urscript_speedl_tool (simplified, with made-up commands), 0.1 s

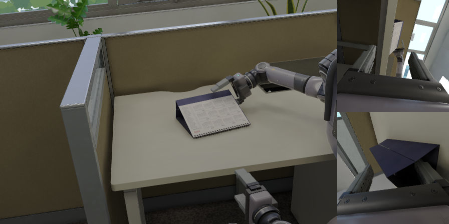R 158 559 1267, -88 40 -26, 38 92 10, 93. L 151 611 782, -27 1 96, 1 -100 1, 76. Camera 618, -4 43 90, 100 8 0

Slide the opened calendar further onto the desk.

right: speedl(in_tool([0.138, 0.030, -0.068, 0.00, 0.00, 0.00]), a=5)
right: rq_move(0)
left: speedl(in_tool([0.000, 0.000, 0.000, 0.00, 0.00, 0.00]), a=5)
left: rq_move(50)
